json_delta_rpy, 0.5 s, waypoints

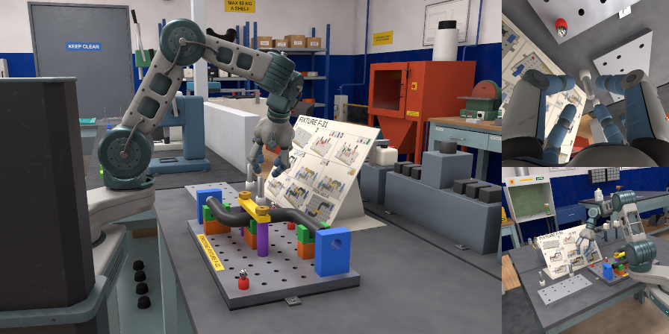R 378 -462 150, 44 10 -89, 75 50 43, 48, tips 0 -34 158, 33 0 158, 0 33 158, -33 0 158. Base. Camera -761 -294 401, 97 -10 -22, -11 -99 -1

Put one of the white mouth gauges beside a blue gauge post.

{"arm": {"position": {"x": 74.4, "y": 0.1, "z": -22.0}, "rotation": {"roll": -12.0, "pitch": -2.7, "yaw": 22.4}, "thumb": {"thumb_x": 0.0, "thumb_y": -0.1, "thumb_z": 0.4}, "index": {"index_x": 1.3, "index_y": 0.0, "index_z": -0.9}, "middle": {"middle_x": 0.0, "middle_y": -0.1, "middle_z": 0.2}, "ring": {"ring_x": 0.2, "ring_y": 0.0, "ring_z": -0.6}}}
